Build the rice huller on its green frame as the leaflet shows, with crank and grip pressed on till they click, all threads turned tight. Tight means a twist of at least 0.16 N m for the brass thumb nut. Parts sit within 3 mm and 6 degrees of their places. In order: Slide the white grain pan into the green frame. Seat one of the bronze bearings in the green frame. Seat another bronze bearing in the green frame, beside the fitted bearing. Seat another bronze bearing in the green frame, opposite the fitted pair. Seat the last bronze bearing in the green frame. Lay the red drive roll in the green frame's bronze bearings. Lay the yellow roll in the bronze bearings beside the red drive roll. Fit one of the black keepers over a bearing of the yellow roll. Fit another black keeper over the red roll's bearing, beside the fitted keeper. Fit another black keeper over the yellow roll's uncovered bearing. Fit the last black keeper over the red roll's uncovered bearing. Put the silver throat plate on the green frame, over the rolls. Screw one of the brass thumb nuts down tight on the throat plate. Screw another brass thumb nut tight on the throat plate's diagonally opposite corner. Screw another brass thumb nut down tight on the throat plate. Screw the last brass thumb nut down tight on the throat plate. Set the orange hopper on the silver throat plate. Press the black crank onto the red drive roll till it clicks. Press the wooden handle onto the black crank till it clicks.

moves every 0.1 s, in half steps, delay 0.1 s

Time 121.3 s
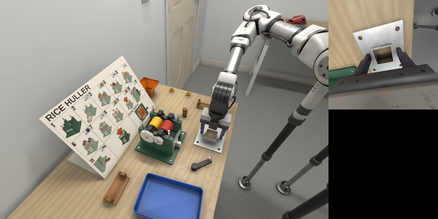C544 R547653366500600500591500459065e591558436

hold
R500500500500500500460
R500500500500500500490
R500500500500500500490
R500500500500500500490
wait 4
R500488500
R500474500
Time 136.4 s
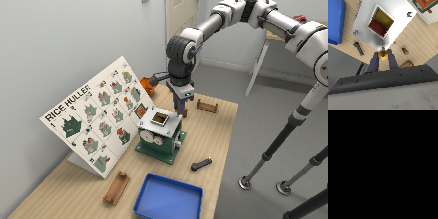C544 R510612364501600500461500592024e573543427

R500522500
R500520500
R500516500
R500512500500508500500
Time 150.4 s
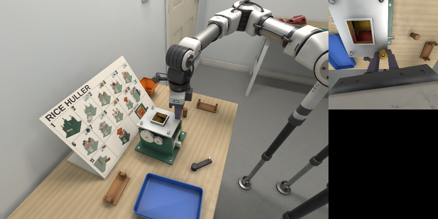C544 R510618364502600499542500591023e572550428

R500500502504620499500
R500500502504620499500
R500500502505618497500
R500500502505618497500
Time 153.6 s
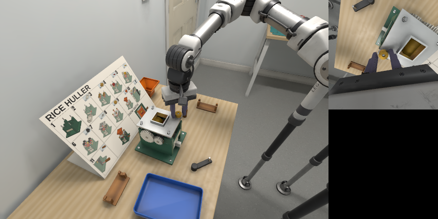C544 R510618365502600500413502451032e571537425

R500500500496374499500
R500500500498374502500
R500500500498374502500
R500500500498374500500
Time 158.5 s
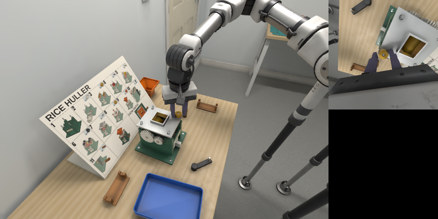C544 R510618365502600500402502480032e572535424

R500494500
R500484500
R500468502500498500500
R499454504
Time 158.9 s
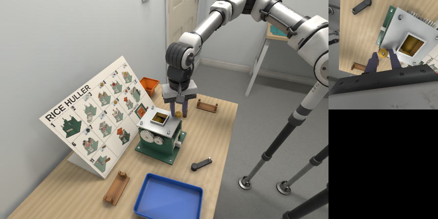C544 R510613365502600500402502479032e572533424

R501454516500490500500
R499468536500476500500
R496484564500456500510e538514525
R495496593500438500500
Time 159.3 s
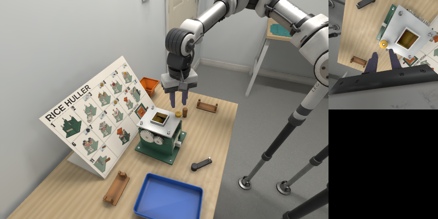C544 R510607372502600501407502463032e578532426

R493502613500424500500
R495508623500416502500
R494524627500414502500
R494544627500412502500
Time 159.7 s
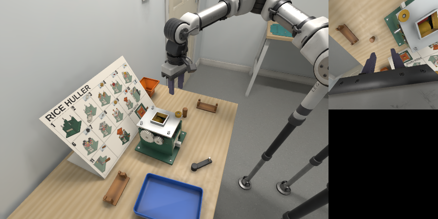C544 R508611400501600501448501415042e589539433

R492566627500412500500
R492584629500412500500
R494594629500412502500
R494598627500410502500
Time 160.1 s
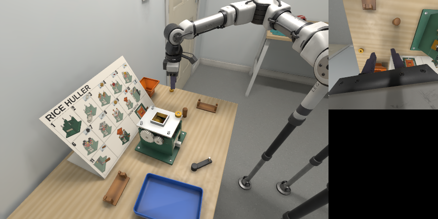C544 R507625423500600500500500400042e595551437

R494594619500416502500
R495588605502426502500
R495570582502442502500
R496548554502462500500
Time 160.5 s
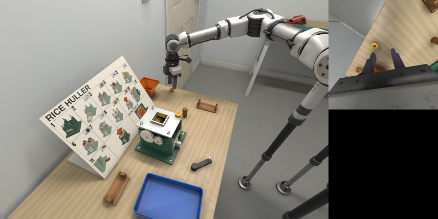C544 R507644447500600500553500415042e594563437

R497524528502478500500
R498510510
hold
hold
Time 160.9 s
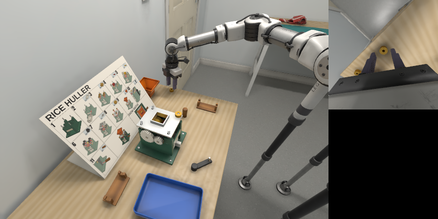C544 R507646449500600500558500418042e592565436

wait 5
R500502500
hold
hold
hold
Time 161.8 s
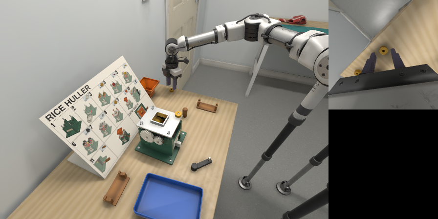C544 R507646449500600500558500418042e592565436

R500506500500496500500
R500514498498492500500
R500524498498490500500
R498532498500492500500
R498530498
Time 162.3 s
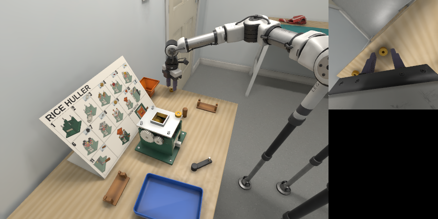C544 R507651449500600500562500422042e592567436

R498522498500498500500
R500510500
hold
hold
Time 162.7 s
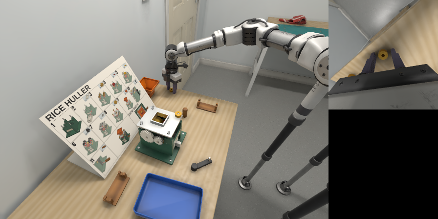C544 R506654448500600500563500422042e591569436

R500500500500500500460
R500500500500500500460
R500500500500500500460
hold
R500500500500500500473
hold
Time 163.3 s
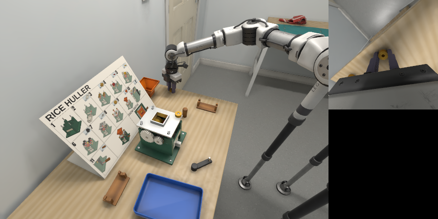C544 R506654448500600500563500422024e591569436

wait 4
R500490500
R500474498500498500500
R496450489500490500500
R492428476500480500500
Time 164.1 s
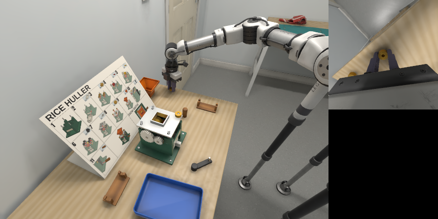C544 R506649448500600500565500424024e592566436

R483412452500460502500
R477404428500440500500
R469402407500422500500
R465402394500412500500
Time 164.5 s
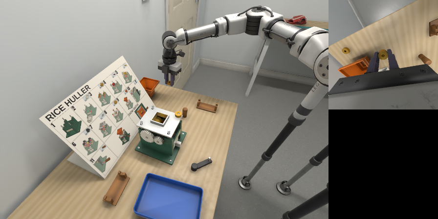C544 R501630434500600500589500455024e590555436

R464408387498406500500
R464418387498406500500
R464440387500406500500
R464462387500406500500
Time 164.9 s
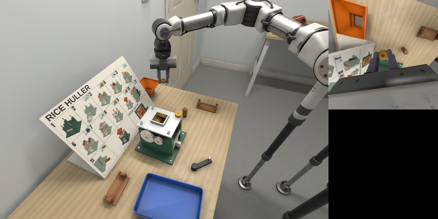C544 R494613411500600500598500521024e581547432

R464482387500406500500
R462494389500406500500
R462500389500406500500
R462500387500406500500
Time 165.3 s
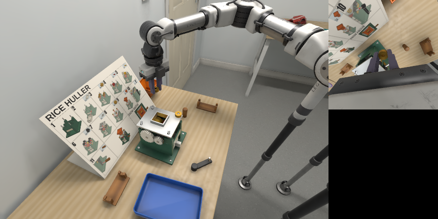C544 R485611385501600500556499583024e567548425

R464500387500406500500
R464500389500408500500
R468500400500416502500
R472500413500428502500
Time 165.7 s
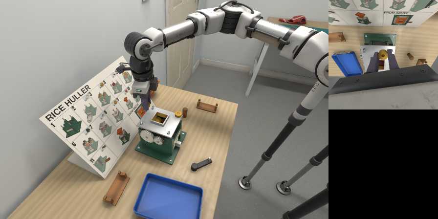C544 R478611365500600501503499600024e553549414

R481500439500448500500
R489500463500468500500
R495500485500486500500
hold
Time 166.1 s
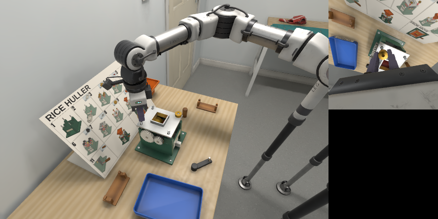C544 R475611356500600501476499597024e548550408

hold
R500500500500500500500
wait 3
R500504500
R500510500
R500518500
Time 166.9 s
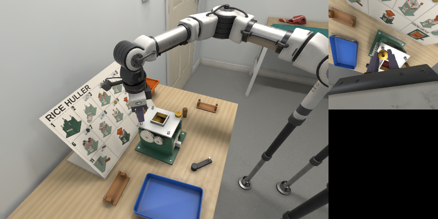C544 R475612356500600501476499597024e548550408

R500524500498500498500
R500524500
R500522500
R500518500
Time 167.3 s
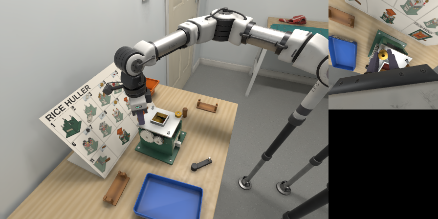C544 R475616356501600500476500597024e547553408

R500512500502508500500
R500506502502546500500
R500504502502590500500
R500504502502614500500
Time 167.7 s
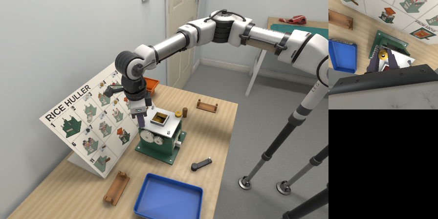C544 R475618356501600500497500600023e547553408

R500504502502618500500
R500504502502620498500
R500504502504620499500e498498498
R500502502504620499500
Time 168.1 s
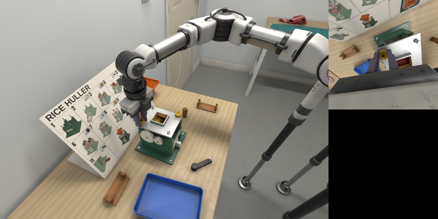C544 R475618356501600499572500569023e547552408

R500502502504620499500
R500502502502620498500
R500502502502618498500
R500502502502618498500
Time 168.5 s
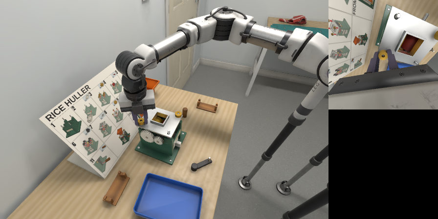C544 R475618356500600500600500491023e548550408

R502502502502618498500
R502502502502620498500
R502502502503620496500
R502502502503618496500
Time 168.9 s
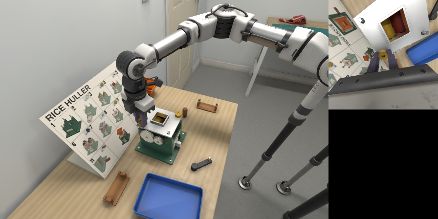C544 R475618356500600500551500414023e548548407

R502502502503618496500
R502502502502620498500
R502502502502620498500
R502502502502618498500
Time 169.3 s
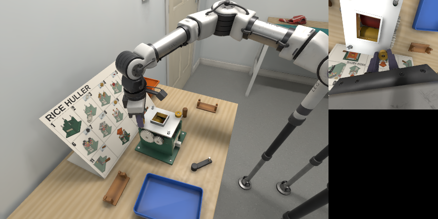C544 R475618356500600500469500405023e548545407

R502502502502618498500e495492493
R502502502503618496500
R502502502503618496500
R502502502503620496500
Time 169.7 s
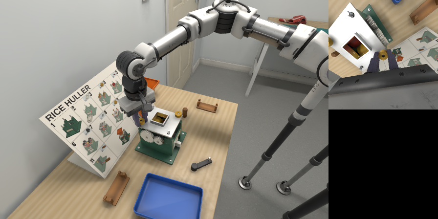C544 R475618356500600500408500460023e548543406

R500502500504620499500
R500502500505618497500
R500502500502610498500
R500502502502572498500
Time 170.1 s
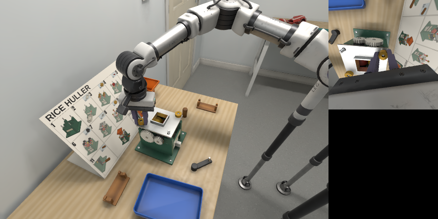C544 R475618356501600500405500532023e547539404

R500502502500530498500
hold
hold
R500502500500498500510
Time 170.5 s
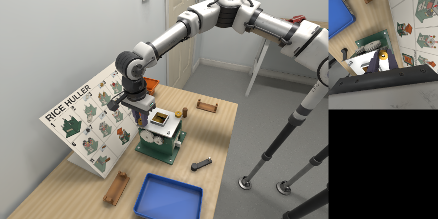C544 R475618356501600501415500552023e547538404

R500502500500498500509
hold
hold
R500500500500492500500
R500498500500454500500
